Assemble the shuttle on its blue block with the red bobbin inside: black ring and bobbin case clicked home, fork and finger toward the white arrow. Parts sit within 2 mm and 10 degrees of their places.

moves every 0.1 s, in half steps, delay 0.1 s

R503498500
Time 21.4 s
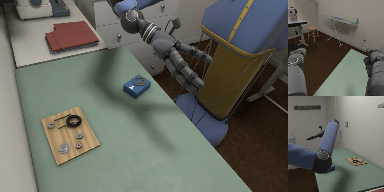C546 R553587364584530455455492411152t500408677i515590678m485590678e484598507

R501498501
R500498503 B500500502
R496498504500502500500 B500500504
R493498507 B500500506
R487498510500504500500 B500500507
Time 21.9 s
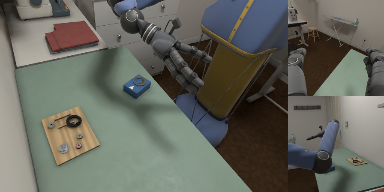C546 R553587364584529455455492411152t500408677i515590678m485590678e483599507

R485498513 B500500509
R480498517500504500500 B500500511
R478498517500506500500 B500500513
R476498519500506500500 B500500514
R473498522500506500500 B500500516
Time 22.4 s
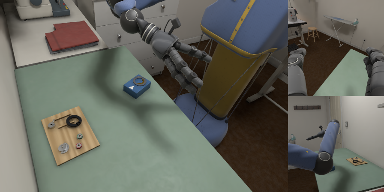C546 R553586364584529455455492411152t500408677i515590678m485590678e482600507

R469498526501506501500 B500500517
R468498527501508501500 B500500519
R464498529500508500500 B500500520
R462498530500508500500 B500500521
R461498532500508500500 B500500521
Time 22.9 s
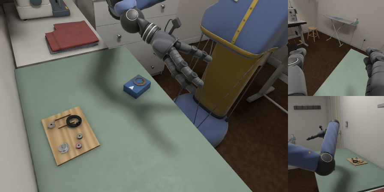C546 R553586365584530455455492411152t500408677i515590678m485590678e480601506

R462498533500508500500 B500500522
R458498535500508500500 B500500524
R458498535500510500500e485500561 B500500524
R454498536500510500500 B500500525
R454498539500510500500 B500500525
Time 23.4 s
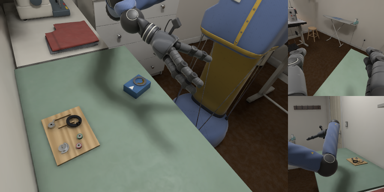C546 R553587365584530455455492411152t500408677i515590678m485590678e476603506

R455498537500510500500 B500500525
R457498536500510500500 B500500525
R455498535500508500500 B500500525
R457498536500508500500 B500500525
R457498536500510500500 B500500524
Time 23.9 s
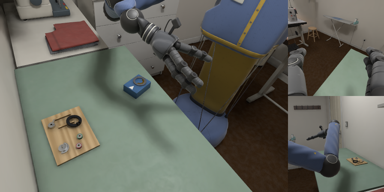C546 R553586365584530455455492411152t500408677i515590678m485590678e473604505

R458498535500510500500 B500500523
R458498535499508501500 B500500523
R461496532500508500500 B500500522
R462498530500508500500 B500500521
R467498529500508500500 B500500520
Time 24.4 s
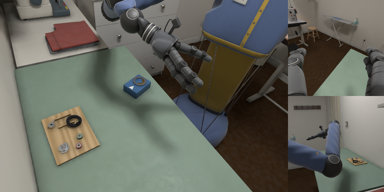C546 R553587365584529455455492411152t500408677i515590678m485590678e470604505

R467498529500506500500 B500500520
R469498526500506500500 B500500518
R472496523500506500500e489490548 B500500516
R475498523500506500500 B500500515
R478498520500506500500 B500500513
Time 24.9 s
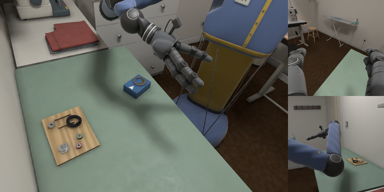C546 R553586364584529455455492411152t500408677i515590678m485590678e468603505

R480498517 B500500512
R485496513500504500500 B500500510
R489498511 B500500508
R492498511 B500500506
R496498507 B500500505
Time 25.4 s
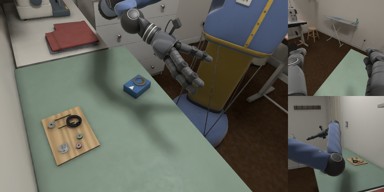C546 R553587364584529455455492411152t500408677i515590678m485590678e467602505

R499498504500502500500
hold
hold
hold
hold
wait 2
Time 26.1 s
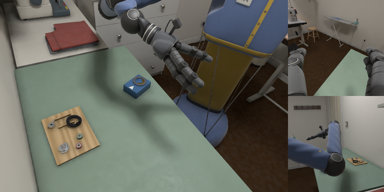C546 R553587364584529455455492411152t500408677i515590678m485590678e467602505

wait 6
R491504497504502501500t500502500i500498500m500498500
R473510491511502503500t500511500i500489500m500489500
R445522483521506507500t500512500i500488500m500488500
R422534474531510511500t500511499i500489499m500489499
R402540466540514516500t500508499i500490499m500490499
R389546462544516521500t500507500i500489500m500489500
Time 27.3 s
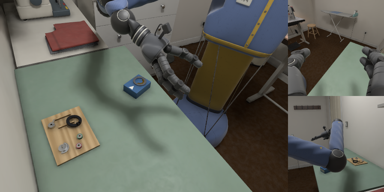C546 R542592361581539456452503413135t500420677i515578678m485578678e465596502

R386548462543518522500t500506500i500488500m500488500
R389546462543520522500t500506500i500488500m500488500
R400542468540520522500t500507500i500488500m500488500e499432435
R413536469533520521500t500508500i500488500m500488500e496424446
R415536470531520522500t500508500i500488500m500488500e496410452
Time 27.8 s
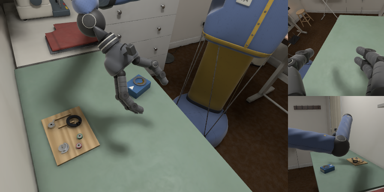C546 R513606351567565465437526427108t500430677i515561678m485561678e463579486

R408538469531522522500t500509500i500488498m500488498e499398449
R402542466532524525500t500509500i500488493m500488493e508400440
R396546463533528526500t500510500i500488488m500488488e517404425
R392548462533530529500t500509500i500487484m500487484e528410413
R388548461532532531500t500510498i500489488m500489488e538420403
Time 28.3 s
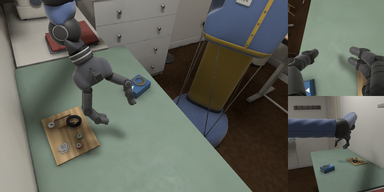C546 R487618343548584475419531450075t500443677i515541672m485541672e464555471

R386550462530534532500t500512491i500490494m500490494e549438395
R389550462529534533500t500512486i500491498m500491498e563456383
R396552463525532535500t500512485i500488500m500488500e576470379
R422550472522526535500t500511490i500495500m500495500e569480394
R449546484518520534500t500509495i500495500m500495500e558484420
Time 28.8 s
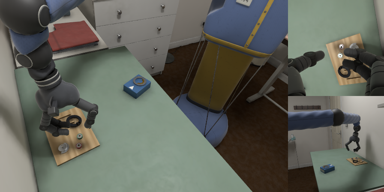C546 R457633333521597490403519483041t500462664i515525660m485525660e477540444

R473542491512512528500t500507498i500496500m500496500e544492440
R487546496507504521500t500505500e537514453
R493530493504500513500t500505500e525520466
R497522497t500506500
R500504497t500506500
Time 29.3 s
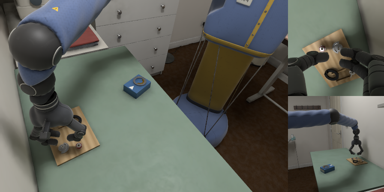C546 R447645331501600500400501493023t500473659i515519660m485519660e487539431

Rt500505500
Rt500501499i500499499m500499499
Rt500503498i500497498m500497498
Rt500501500i500501500m500501500
Ri500501501m500501501
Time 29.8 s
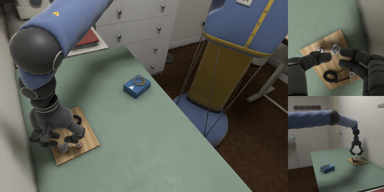C546 R447646330500600500400500493015t500479658i515517659m485517659e487539430

R506496503
R507494504
R506494503
hold
hold
hold
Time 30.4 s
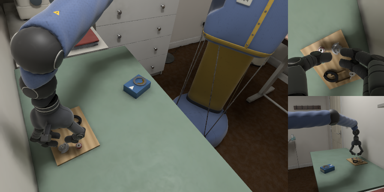C546 R447646330500600500400500493016t500479659i515519660m485519660e487539431

R507510498
R510524496
R508530497
R504526501
R504520504
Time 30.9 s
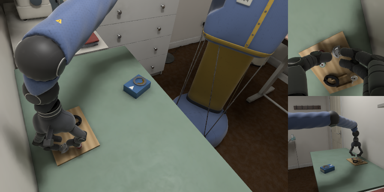C546 R448650329500600500400500493016t500479659i515519660m485519660e488542429

R504512504
R503504503
hold
hold
hold
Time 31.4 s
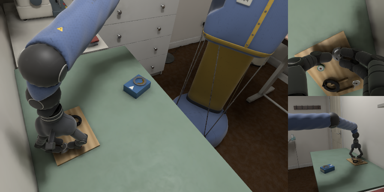C546 R448654329500600500400500493016t500479659i515519660m485519660e488544429

Rt500505500i500495500m500495500
R503496500
Rt500505500i500494500m500494500
R504496501t500504500i500494500m500494500
Rt500503500i500494500m500494500
Rt500503500i500494500m500494500
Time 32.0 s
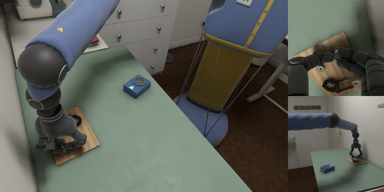C546 R448654329500600500400500493004t500485659i515512661m485512661e488544429

Rt500501499i500498499m500499499
Rt500503497i500497497m500497497
Rt500506495i500495496m500496496
Ri500495496
Rt500508496i500494496m500494497
R503492503
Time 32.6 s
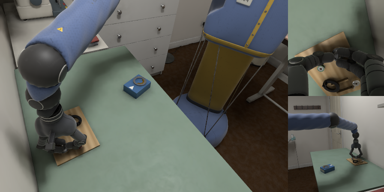C546 R448654329500600500400500493003t500485659i515511661m485511660e488544429

R503486503
R504480501
R506466503
R507448507500496500500
R516442521500486500500e486464520
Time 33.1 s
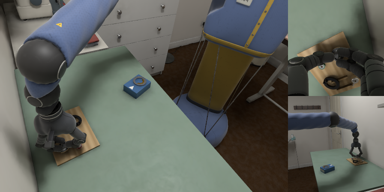C546 R449650329500600500400500493003t500485659i515511661m485511660e487542430

R530450541500470500500
R545466560500454500500
R556482577500440500500
R565494588501432499500e453456588
R571498596501426499500e462448583
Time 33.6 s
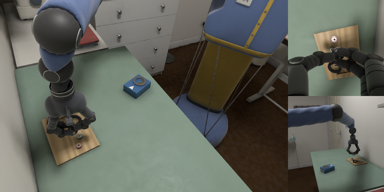C546 R457640341499600499408499462003t500485659i515511661m485511660e476531447

R575498601503422497500e466460581
R575500603503420497500e467474583
R575500603501420499500
R577498602501418499500
R575498601501420499500e480488567
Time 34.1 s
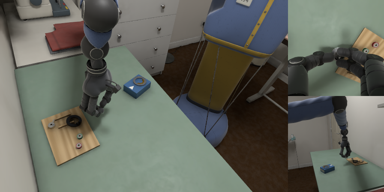C546 R475640366499600499454498411003t500485659i515511661m485511660e466520471

R574498599504420499500e483486564
R575498601503420500500e484488565
R574500599501422499500e485494564
R574498599501422499500e487498562
R572498601504420499500e488500558
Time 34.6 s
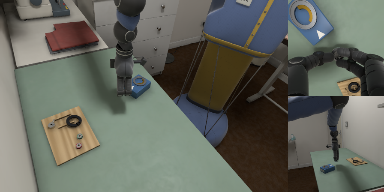C546 R494640393499600499524499403003t500485659i515511661m485511660e462516490

R568498591503426500500e488510553
R558500575501438499500e489518545
R542502554501456499500
R523506531503476500500
R510508513503490500500
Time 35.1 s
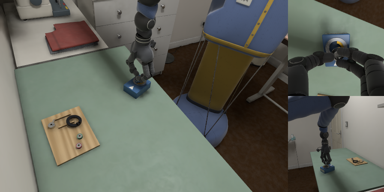C546 R509640414500600499574499433003t500485659i515511661m485511660e459518503

hold
hold
hold
hold
hold
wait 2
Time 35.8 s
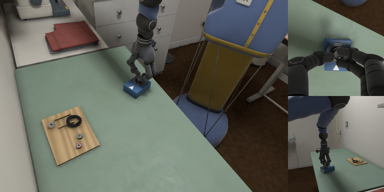C546 R510642416500600500577500436003t500485659i515511661m485511660e459518503

R496502501507498498500
R492506503513496496500
R494510500517496491500
R499508499515498490500
R500504497
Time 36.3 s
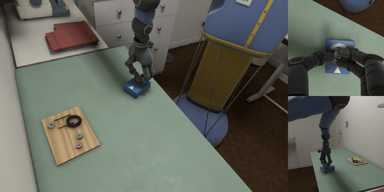C546 R509644416504599509579502438003t500485659i515511661m485511660e460518499

R500502500
R500500500
R500500497499500501500
R501500499493500507500
R503502500486500512500
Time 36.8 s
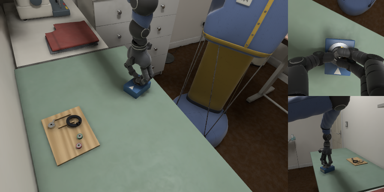C546 R508645416505599511579502438003t500485659i515511660m485511660e460519497

R504504504485500513500
R504504504487500510500
hold
hold
hold
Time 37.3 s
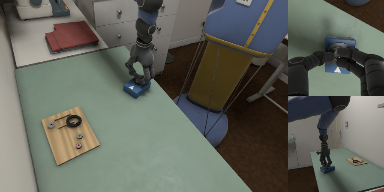C546 R508646416497600501579503438003t500485659i515511660m485511661e459520501

Rt500504498i500497499m500497499
Rt500500501i500499500m500499500
Rt500498500i500502500m500502500
Rt500497500i500503500m500503500
Rt500495500i500505500m500505500
R503498500t500492500i500509500m500510500
Rt500485500i500516500m500516500
Rt500485501i500517500m500517500
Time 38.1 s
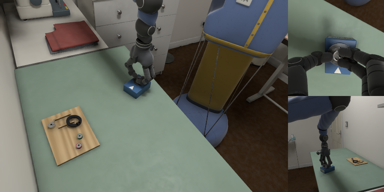C546 R508646416498600501579503438013t500480659i515516660m485516661e459520501

hold
hold
R503488500
R503474500t500500499m500501499e500486511
R501462501497500503500e502482516
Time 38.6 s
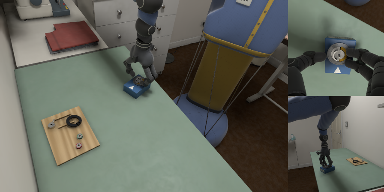C546 R509645416498600501579503438045t500465660i515532660m485532661e459520501

R500456500490502507500e502484524
R490462487482508513500
R471472469472518520500
R451482450465528525500
R435486432458538526500e496514510
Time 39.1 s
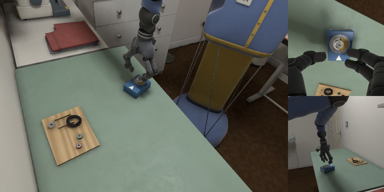C546 R505637412488599489574501433045t500466659i515533660m485533660e459516506

R424486421452542523500e496518507
R418484418455542518500e494524506
R417488416461542509500e496524496
R414494414469542501500e497522486
R414498414480542489500e501514470
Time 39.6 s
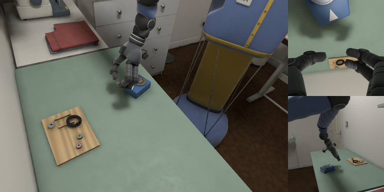C546 R484633391464586464546483413045t500466659i515533660m485533660e458520506

R414502411493542479500
R414506411502542472500
R415510412509542467500e517506411
R424520421515538467500
R435534432519532471500
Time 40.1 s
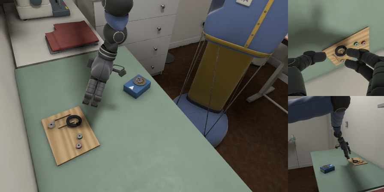C546 R461636368469592475505475403045t500466659i515533660m485533660e461521489

R455544454519524477500
R477536475515514484500
R491522492508506491500
R500508500503502497500
hold
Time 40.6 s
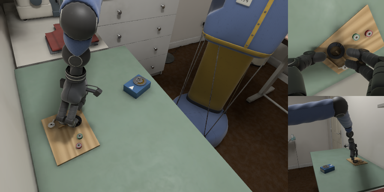C546 R450646358485599494483491402045t500466659i515533660m485533660e467527468

hold
hold
hold
R497510500500498500500t500498501i500503502m500503502
R492524500501496501500t500497502i500504504m500504504
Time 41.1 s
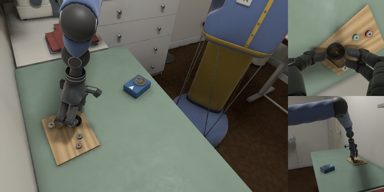C546 R451646358485599494483492402045t500466659i515533660m485533660e467527467

R493530502e503518489
R496526499499498501500e503514489
R499518499e501514493
R500512500
hold
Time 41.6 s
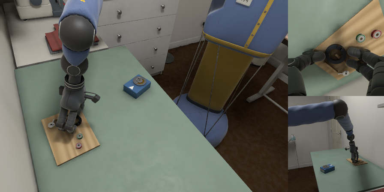C546 R449653357485599494485492402051t500463661i515537664m485537664e467530465

hold
hold
hold
hold
R503498503t500506498i500495496m500495496
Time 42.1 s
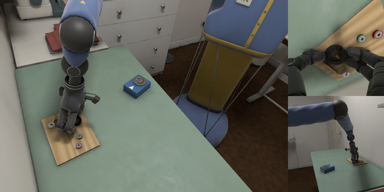C546 R449654357485599494485491402051t500463661i515537664m485537664e467531465

hold
R501496501t500500499
R501496501t500501499i500499500m500499500
R501496501i500500501
R501494501t500505497i500499499m500498499
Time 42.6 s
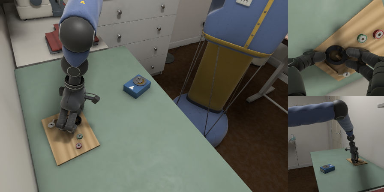C546 R448654357485599494485491402046t500464660i515533661m485534660e467531466

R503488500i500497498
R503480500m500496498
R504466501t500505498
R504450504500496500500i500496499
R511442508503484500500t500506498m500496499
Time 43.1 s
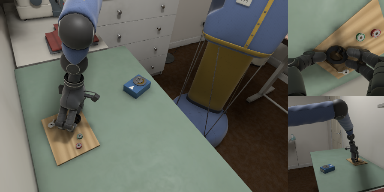C546 R448651357485599494485491402046t500465659i515534660m485534660e467529466

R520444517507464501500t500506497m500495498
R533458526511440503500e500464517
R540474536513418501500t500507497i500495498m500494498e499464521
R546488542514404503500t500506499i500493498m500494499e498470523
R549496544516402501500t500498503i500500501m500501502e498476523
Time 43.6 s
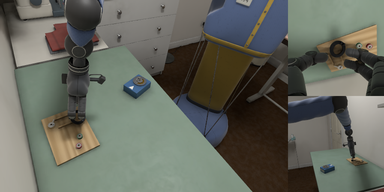C546 R454640363486599494526498404036t500471656i515530659m485530659e466520472

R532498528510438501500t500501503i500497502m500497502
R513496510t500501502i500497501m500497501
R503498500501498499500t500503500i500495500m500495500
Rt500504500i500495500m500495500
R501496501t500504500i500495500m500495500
